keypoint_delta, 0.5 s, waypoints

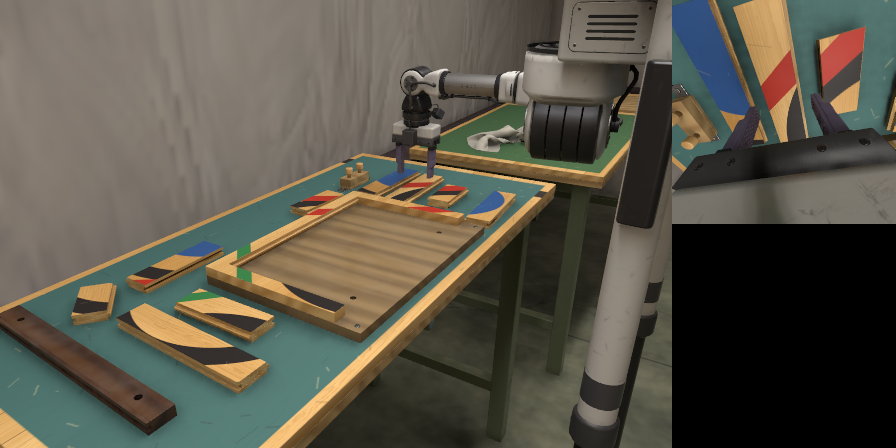R 189 424 1342, 1 100 1, 82 0 -57, 72. Base. Camera 488, -1 39 92, 100 3 0

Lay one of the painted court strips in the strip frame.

R496549497498501497498501498
